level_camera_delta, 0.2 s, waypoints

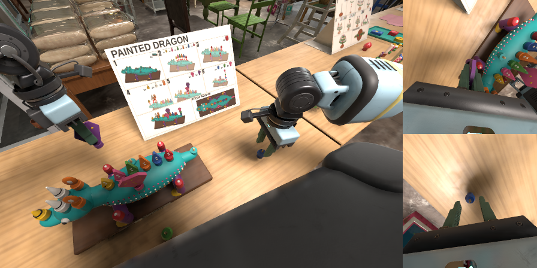R 194 410 263, 0 100 0, -22 1 98, 42. L -276 316 227, 12 99 -9, 76 -15 -64, 5. Base. Camera 474, 0 80 60, 100 0 0

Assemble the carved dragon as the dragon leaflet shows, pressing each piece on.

R500500500 L553486478499524500495 B500500500
